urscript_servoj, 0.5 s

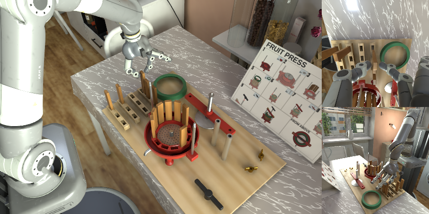R joints -40 25 -3 103 -16 56 14, 509 326 171, 8 1 -100, 99 15 8, 20, tips 0 -23 176, 30 121 160, 0 21 178, -30 124 157. Torso joints 706. Camera 265 -472 899, 24 60 -76, 90 -42 -5
servoj([-0.6988, 0.4351, -0.0610, 1.7943, -0.2842, 0.9814, 0.2497])
rq_move(221)
set_thumb([0.000, -0.023, 0.176])
set_index([0.030, 0.121, 0.160])
set_middle([0.000, 0.021, 0.178])
set_ring([-0.030, 0.124, 0.157])
set_torso([0.706])

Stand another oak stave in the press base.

servoj([-0.6984, 0.4420, -0.0598, 1.8029, -0.2777, 0.9604, 0.2572])
rq_move(255)
set_thumb([0.000, -0.014, 0.176])
set_index([0.030, 0.124, 0.157])
set_middle([0.000, 0.011, 0.178])
set_ring([-0.030, 0.124, 0.158])
